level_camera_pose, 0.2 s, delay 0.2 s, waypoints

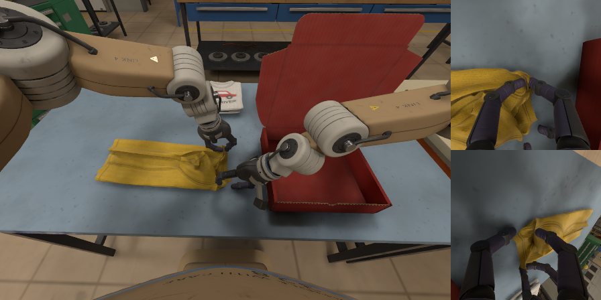R 7 454 226, -57 81 14, -82 -57 -3, 32, tips 0 -25 146, 0 24 147. L -8 455 357, 21 96 17, 98 -21 -3, 2, tips 0 11 145, 0 -8 145. Base. Head 0 52. Camera 483, 0 79 61, 100 0 0
R502613307443581514418443497032t500500500i500500500 L498614339521596517598479497002t500500500i500500500 B500500500 E500500

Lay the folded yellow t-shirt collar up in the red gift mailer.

R499614307443581514418443497034t500499500i500501500 L498614339522596517598479497000t500495498i500505497 B500499500
